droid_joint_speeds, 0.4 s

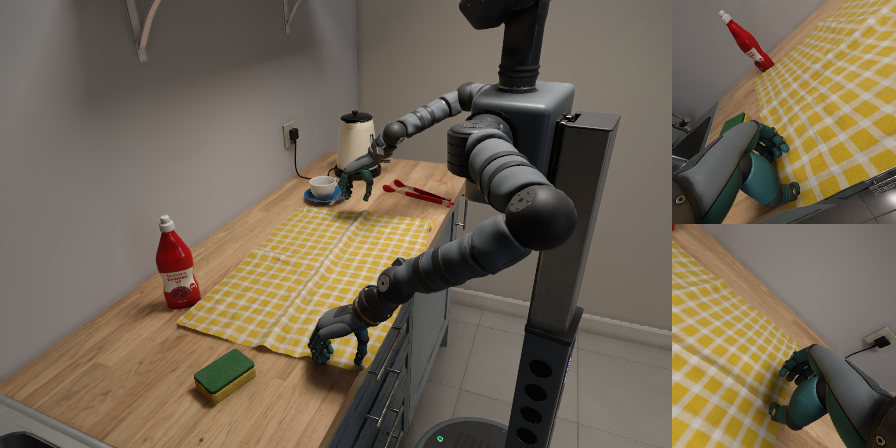R joints 83 42 -102 105 45 -54 65, 496 -93 87, 3 1 -100, 96 27 3, 41, tips 15 19 124, 21 74 125, 4 74 125, -12 75 121, -27 77 109. L joints 86 130 -133 124 27 -17 46, 202 417 15, 2 1 -100, -98 -22 -2, 45, tips 14 -14 124, 21 -74 125, 4 -75 126, -12 -74 122, -28 -76 109. Torso joints 846. Camera -202 962 639, 53 -72 -45, -82 -57 -4

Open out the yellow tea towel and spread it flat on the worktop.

[0.00, 0.00, 0.00, 0.01, -0.01, 0.00, 0.01, 0.58, 0.000, 0.000, 0.000, 0.000, 0.000, 0.000, 0.000, 0.000, 0.000, 0.000, 0.000, 0.000, 0.000, 0.000, 0.000, -0.06, 0.12, -0.02, 0.04, -0.05, 0.07, -0.04, 0.83, 0.002, -0.031, -0.006, -0.001, 0.021, -0.004, 0.000, 0.013, -0.004, 0.000, 0.012, 0.000, 0.000, 0.012, 0.000, 0.000]
